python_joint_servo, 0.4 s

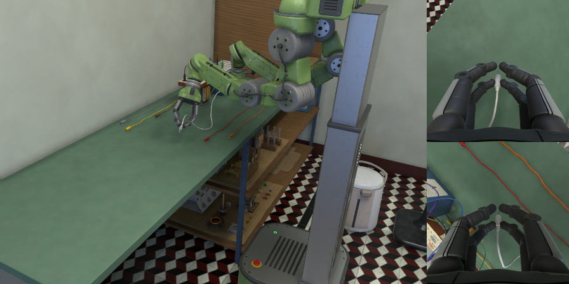R joints -12 -34 73 78 98 142 -6, 449 -229 111, 18 -39 -90, -62 67 -41, 3, tips 18 -10 147, 18 10 147, -18 11 147, -18 -11 147. L joints -18 -12 78 38 85 148 -23, 491 202 100, -2 57 -82, 86 43 27, 3, tips 18 9 147, 18 -10 147, -18 -11 147, -18 11 147. Torso joints 686. Base. Camera -272 1453 742, 40 -80 -44, -89 -46 3
right.servo_j([-0.203, -0.586, 1.281, 1.369, 1.715, 2.476, -0.100])
right.gripper.move(0.003)
right.move_thumb(0.018, -0.010, 0.147)
right.move_index(0.018, 0.010, 0.147)
right.move_middle(-0.018, 0.011, 0.147)
right.move_ring(-0.018, -0.011, 0.147)
left.servo_j([-0.320, -0.216, 1.363, 0.660, 1.478, 2.585, -0.394])
left.gripper.move(0.003)
left.move_thumb(0.018, 0.009, 0.147)
left.move_index(0.018, -0.010, 0.147)
left.move_middle(-0.018, -0.011, 0.147)
left.move_ring(-0.018, 0.011, 0.147)
torso.move(0.686)
base.move(0.000, 0.000, 0.000)

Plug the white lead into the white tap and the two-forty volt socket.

right.servo_j([-0.143, -0.608, 1.181, 1.568, 1.870, 2.380, 0.013])
right.move_thumb(0.018, -0.009, 0.147)
right.move_middle(-0.018, -0.014, 0.134)
right.move_ring(-0.018, 0.015, 0.134)
left.servo_j([-0.320, -0.193, 1.342, 0.801, 1.613, 2.650, -0.272])
left.move_middle(-0.018, 0.006, 0.140)
left.move_ring(-0.018, -0.005, 0.140)
